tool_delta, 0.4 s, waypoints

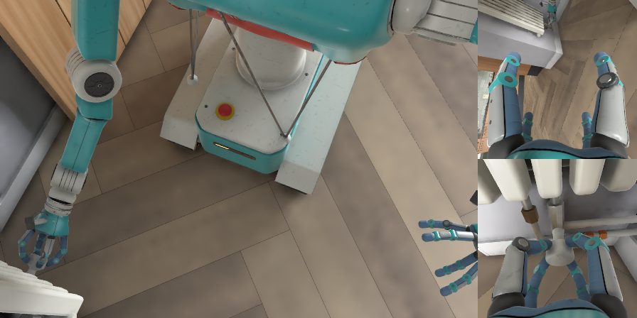R -481 1141 146, -37 37 -85, -48 71 51, 35, tips 0 -19 120, 25 0 122, 0 29 124, -24 0 122. L 370 929 126, -90 39 -18, -2 39 92, 126, tips 0 73 123, 73 0 123, 0 -73 123, -73 0 123. Camera 1295, -1 94 33, 100 1 0

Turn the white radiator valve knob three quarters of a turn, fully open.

R500505503496502601486t500513495i473504488m498467481r528504484 L500500500
